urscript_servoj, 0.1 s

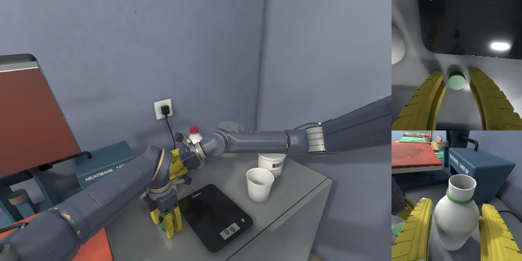R joints 31 43 -44 100 -117 32 151, 669 -176 106, 63 68 -38, 73 -68 0, 93. L joints 67 4 -92 80 -143 100 129, 552 -86 8, 0 1 -100, -99 13 0, 51. Camera 198 149 532, 59 -68 -44, -78 -62 -7
servoj([0.5365, 0.7591, -0.7644, 1.7373, -2.0492, 0.5625, 2.6342]) # right
rq_move(40) # right
servoj([1.1704, 0.0740, -1.6022, 1.3988, -2.4991, 1.7469, 2.2601]) # left
rq_move(136) # left

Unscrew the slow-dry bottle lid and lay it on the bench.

servoj([0.5365, 0.7592, -0.7653, 1.7366, -2.0487, 0.5632, 2.6337]) # right
rq_move(13) # right
servoj([1.1706, 0.0743, -1.6015, 1.3998, -2.4993, 1.7470, 2.2608]) # left
rq_move(134) # left
